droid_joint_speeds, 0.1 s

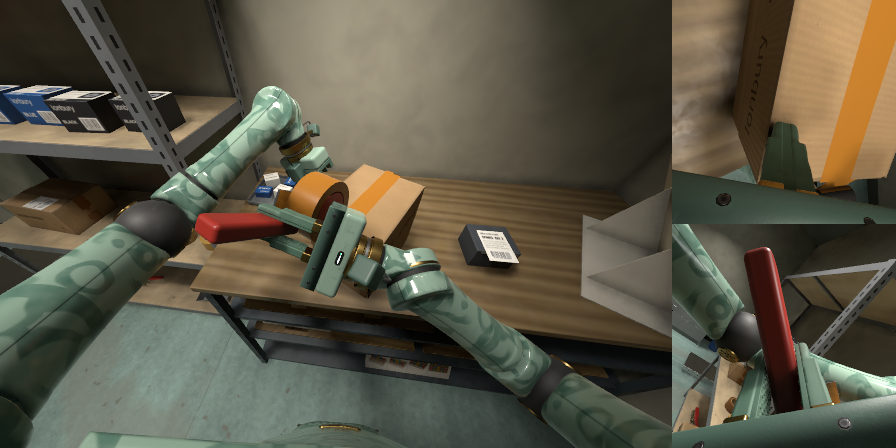R joints 33 18 -52 131 53 -27 -52, 331 108 371, 22 94 25, 50 -33 80, 22. L joints 74 13 -48 66 116 -122 54, 566 57 232, -4 -40 -92, -51 -78 36, 0. Torso joints 397. Base. Head 3 45. Camera 127 5 577, 71 4 -71, 5 -100 0

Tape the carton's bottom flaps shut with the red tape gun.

[-0.08, 0.01, -0.29, 0.04, -0.14, -0.11, -0.63, 1.00, 0.00, 0.00, 0.00, 0.01, 0.00, 0.00, 0.00, 1.00, 0.001, 0.000, 0.000, 0.00, 0.00, 0.00]
